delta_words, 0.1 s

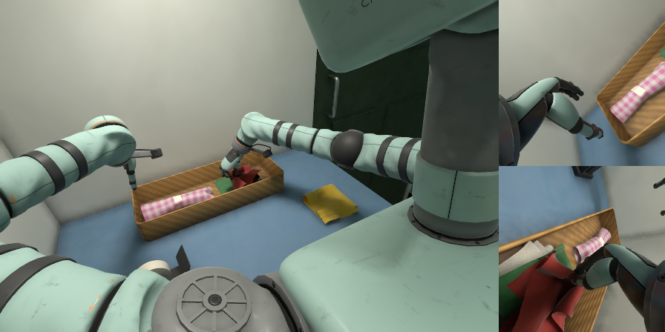R -104 518 717, -9 92 38, -84 14 -53, 0, tips 13 30 105, 18 41 105, 5 40 105. L -333 368 543, -15 98 12, 42 17 -89, 68, tips 13 1 105, 18 -80 105, 3 -80 105. Base. Camera 1370, -5 56 83, 100 8 0

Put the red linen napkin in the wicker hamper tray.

R left 6 down 7 near 2 cw 1t503529486i498484491m500490495 L right 0 open 1t500500500i500500500m500500501 B500500500
